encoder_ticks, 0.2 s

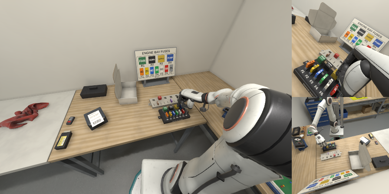R joints 35 1 126 45 70 -127, 515 -73 88, 16 24 -96, 79 56 27, 0, tips 30 62 114, 25 65 176, 9 62 106, -15 57 94, -31 55 85. Torso joints 431. Base. Camera 22 158 641, 72 2 -69, 3 -100 0
2446,2055,3484,2563,2841,606,0,30,62,114,25,65,176,9,62,106,-15,57,94,-31,55,85,431,0,0,2048

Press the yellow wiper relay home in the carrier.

2445,2068,3496,2577,2825,588,0,30,63,114,24,68,177,9,62,106,-15,57,94,-31,56,85,430,0,0,2048
